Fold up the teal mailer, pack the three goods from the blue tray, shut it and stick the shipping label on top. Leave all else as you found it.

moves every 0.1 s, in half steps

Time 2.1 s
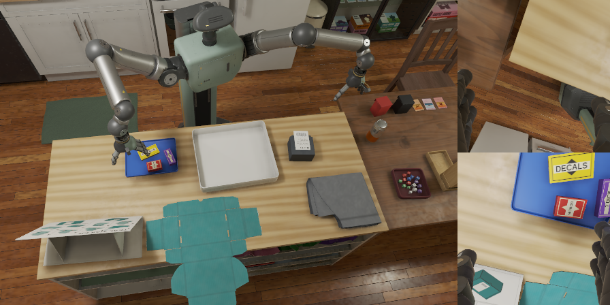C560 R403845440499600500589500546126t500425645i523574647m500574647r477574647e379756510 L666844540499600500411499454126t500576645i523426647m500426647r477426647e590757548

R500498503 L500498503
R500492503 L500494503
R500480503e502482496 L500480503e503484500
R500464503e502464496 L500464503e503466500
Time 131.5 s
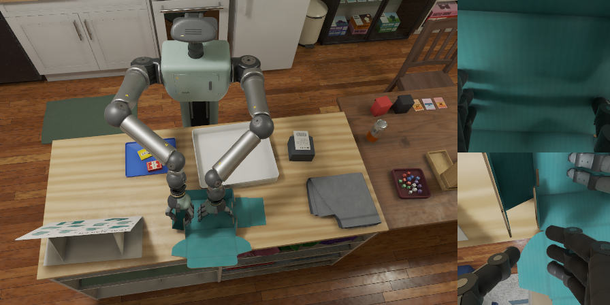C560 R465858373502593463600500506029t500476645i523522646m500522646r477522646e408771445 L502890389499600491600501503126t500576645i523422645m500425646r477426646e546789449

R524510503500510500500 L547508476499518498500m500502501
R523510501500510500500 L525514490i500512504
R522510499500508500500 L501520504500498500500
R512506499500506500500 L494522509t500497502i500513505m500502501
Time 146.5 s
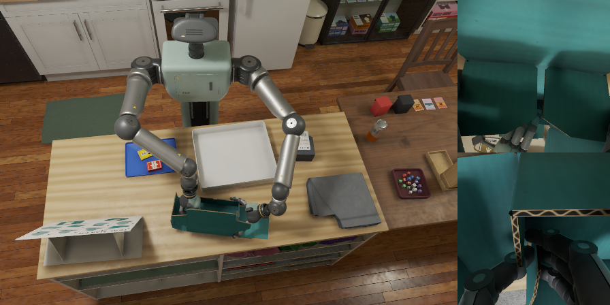C560 R472887385500593462600500499000t500494644i523500644m500509646r477504646e413785441 L523884385424565501499500400126t500587637i523422644m500415639r477415639e581803462

Lt500486507m500503501r500503501
hold
Rt500511495i500499499r500499500
hold
Rt500505498i500499500m500491496 Lt500488506m500501501r500501501
Rt500500499i500500501m500499500r500499500
Rt500499500i500501500m500501500r500500499
Rr500501500
Rt500499500i500502500m500501500r500502500
Ri500502500r500502500 Lm500503501r500503501
Rt500495500i500506501m500505500r500506500
Rt500490500i500512502m500508500r500509501
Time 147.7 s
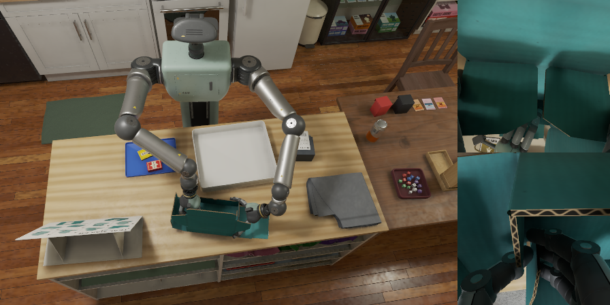C560 R472888385500593463600500499004t500490644i523503644m500512647r477507646e413786441 L523885385424565501499500400126t500588637i523423645m500417640r477416639e581803461

Rt500487500i500514503m500508500r500510501
Rt500492501i500511502m500505500r500508501
Rt500496500i500507501m500501500
hold
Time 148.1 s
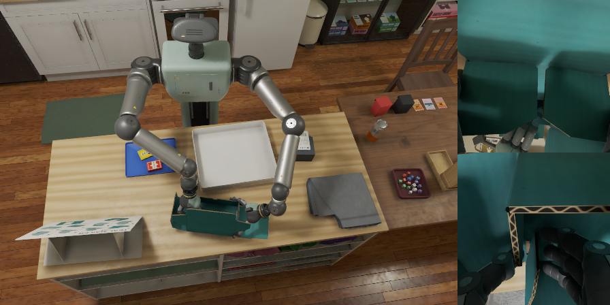C560 R472888385500593463600500499021t500480645i523516646m500519647r477518647e413786441 L523885385424565501499500400126t500588637i523423645m500417640r477417639e581803461

Ri500502500
hold
R499480506t500497500i500504500m500503499r500503499 Li500519506m500502502r500502502
R498446511i500503500m500503499
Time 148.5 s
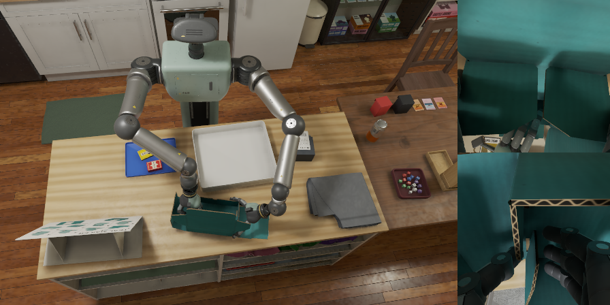C560 R472885386500593463600500499023t500479645i523520646m500519646r477519646e413785441 L523885385424565501499500400126t500588637i523423645m500417640r477416639e581803461

R494416516499500496500t500497500i500503500m500503500r500503500e476452512
R488402521502500489500t500495500i500505500m500506500r500506500e456446517 Lm500504502r500504502
R473400524504500478500t500494500i500506500r500506500e413454525
R455406527506498464500m500505500e369476537
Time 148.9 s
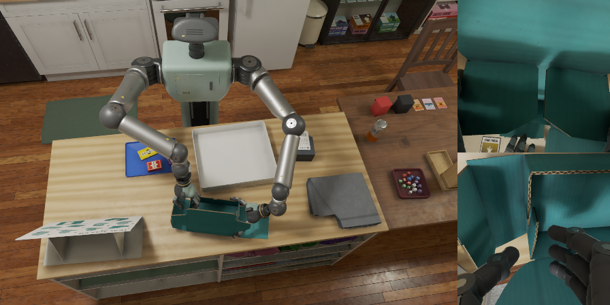C560 R469864390511593464599488499034t500473645i523525646m500525646r477525646e401774445 L523885385424565501498500400126t500588637i523423645m500417640r477417640e581803461

R431428524509498454500e337500554
R414464517511496446500t500499500e326534569
R409498510510496441500e336568580
R419532503510498434500e363596580
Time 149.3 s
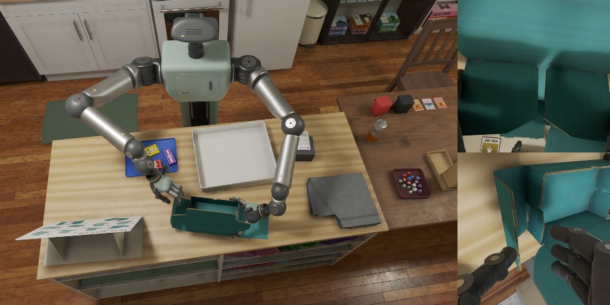C560 R452858393548583471586449499037t500472645i523527646m500527646r477527646e365779460 L523884385424565501498500400126t500588637i523423645m500417640r477417640e581803461

R437562498512496430500
R459590490512496430500
R476600487509498437500
R490566493503500463500 Lm500504502r500504502
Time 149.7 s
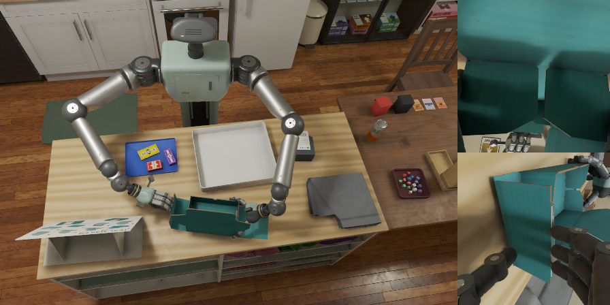C560 R445876392581554478554416494038t500472645i523527646m500527646r477527646e350803470 L522885385424566501498500400126t500588637i523423645m500417640r477417640e581803461

R497524500
R502502503499500498500i500499500
hold
hold
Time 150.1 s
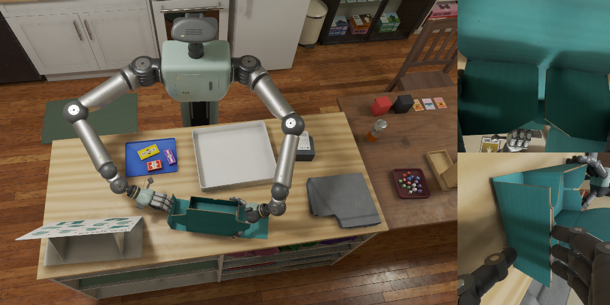C560 R445877392583552478552415495038t500472645i523527647m500527646r477527646e350806471 L523884385424565501499500400126t500588637i523423645m500418640r477417640e581803461

hold
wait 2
R502498503r500499501
Lr500505503
hold
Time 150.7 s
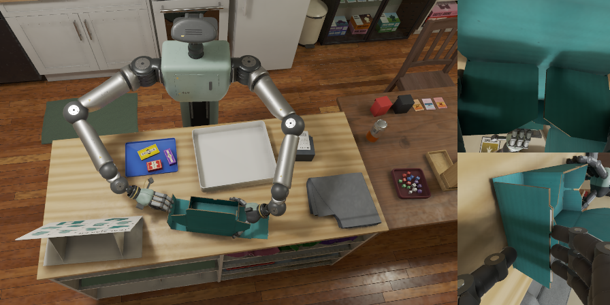C560 R445877392583552478552415495038t500472645i523527646m500527646r477527647e350806471 L523884385424565501498500400126t500588637i523423645m500418640r477417640e581803461

hold
R481492508501500504500t500502500i500498500m500499500
R462490512501500509500t500505500i500495500m500496500r500499499
R465510510501500512500
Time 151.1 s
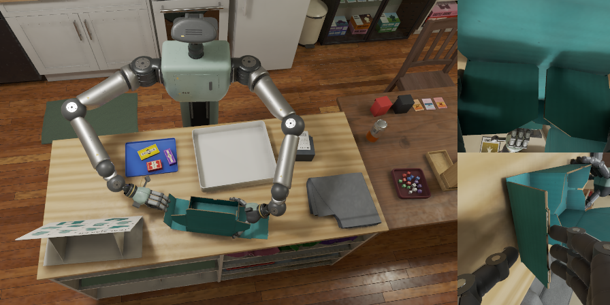C560 R440876393580555478556417494033t500474645i523524647m500525646r477526647e348804473 L522884385424565501498500400126t500588636i523424645m500418641r477417640e581803461

R480534507502500513500t500505500i500495500m500496500
R502546503501500512500t500504500i500496500m500496500e518500477
R517544500501500509500i500497500m500496500e524506471 Li500517505m500505502
R514526500500500507500t500503499i500499499m500499500r500498500
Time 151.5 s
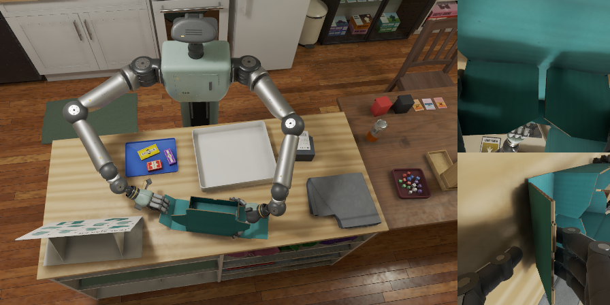C560 R440886393576562479562422494025t500479645i523520647m500521646r477526646e350804470 L522885385424565502498500400126t500588636i523424645m500419641r477417641e581803461

Rt500508497i500497499m500498499r500495499
Rt500513495i500494498m500495498r500492498
Ri500494498m500495498
Rt500509497i500493498m500494499r500494499
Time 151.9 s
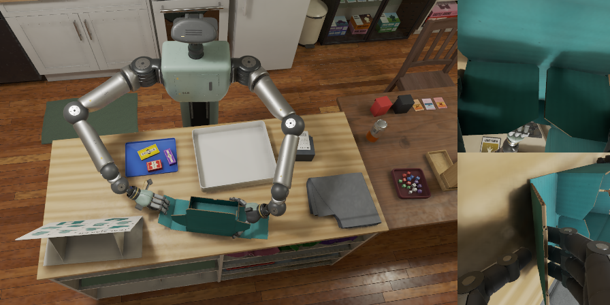C560 R441886393575562478563422494010t500490641i523516645m500517645r477518645e351805469 L523884385424565501498500400126t500589636i523424645m500420641r477418641e581803461

Rt500491504i500503502m500502502r500500502
Rm500503502
Ri500505502
Ri500502500
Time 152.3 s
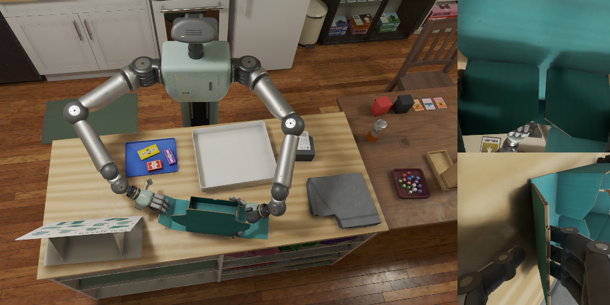C560 R440886393575562478563422494020t500481644i523519647m500519646r477519647e351805469 L523884385424565502498500400126t500589636i523424645m500420641r477418641e581803461

R501496502
hold
hold
R475482506500500497500t500498500i500501500m500501500r500501500
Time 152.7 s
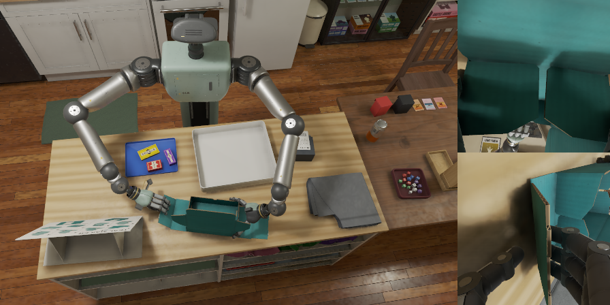C560 R440885393575562479563422494022t500480645i523520647m500519646r477519647e351805469 L523884385424565502498500400126t500589636i523424645m500420641r477418641e581803461

R449466507499500496500m500502500 Lm500503502r500506503
R437464508499500496500t500495500i500505500m500505500r500505500
R440472508499500496500t500493500i500506500m500506500r500506500
R463484507i500505500m500505500
